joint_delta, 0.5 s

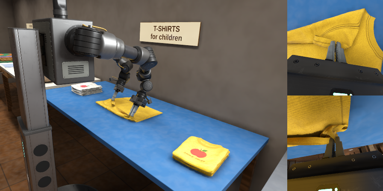R joints 80 -8 -128 57 -72 41 -33, 428 -67 46, -58 -6 -81, 10 -100 0, 5. L joints 83 16 -130 64 -69 38 -69, 474 252 48, -52 -5 -85, 35 90 -27, 5. Torso joints 817. Base. Camera -254 -1024 544, 60 74 -30, 79 -62 5

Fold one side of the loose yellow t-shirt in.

R499499498495502504496528 L498496496491501504496528
